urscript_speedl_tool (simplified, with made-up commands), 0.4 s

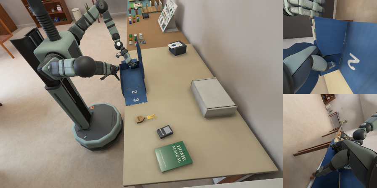R -243 642 837, 22 94 25, -22 -21 95, 81, tips 13 -10 103, 18 89 104, 4 89 105, -9 90 102. L -120 650 949, 62 78 6, -10 0 100, 0, tips 12 -34 104, 18 -44 105, 2 -44 104, -11 -43 101. Base. Camera 1462, -7 72 69, 100 9 0

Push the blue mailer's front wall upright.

right: speedl(in_tool([-0.022, -0.003, 0.004, 0.00, 0.00, 0.00]), a=5)
right: rq_move(0)
right: set_thumb([0.000, 0.000, 0.000])
right: set_index([0.000, 0.000, 0.000])
right: set_middle([0.000, 0.000, 0.000])
right: set_ring([-0.003, -0.001, 0.002])
left: speedl(in_tool([-0.001, 0.000, 0.000, 0.00, 0.00, 0.00]), a=5)
left: rq_move(255)
left: set_thumb([0.000, 0.000, 0.000])
left: set_index([0.000, 0.000, 0.000])
left: set_middle([0.000, 0.000, 0.000])
left: set_ring([0.000, 0.000, 0.000])
set_base([0.000, 0.000, 0.000])
